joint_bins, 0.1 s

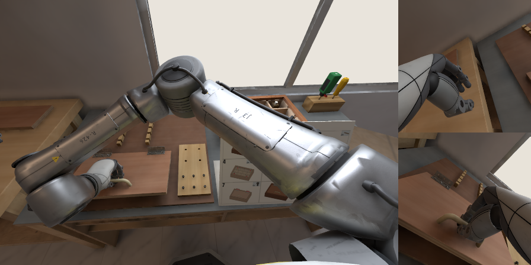R joints 100 -3 -89 89 -125 96 -55, 445 217 82, 13 -2 -99, 98 -16 13, 0, tips 17 43 134, 23 55 136, 7 52 133, -11 55 131. L joints 11 79 3 117 65 -77 35, 566 532 222, 0 0 -100, -100 -8 0, 24, tips 15 -30 134, 26 -70 135, 6 -70 136, -11 -44 71. Torso joints 688. Base. Head -13 46. Camera 133 -14 588, 67 -16 -72, -23 -97 0

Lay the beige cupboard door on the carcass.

133 128 127 129 126 131 129 0 128 128 129 128 127 127 128 128 128 128 128 128 128 128 128 128 128 128 128 59 128 128 128 128 128 128 128 128 128 128 128 128 128 128 128 128 128 128
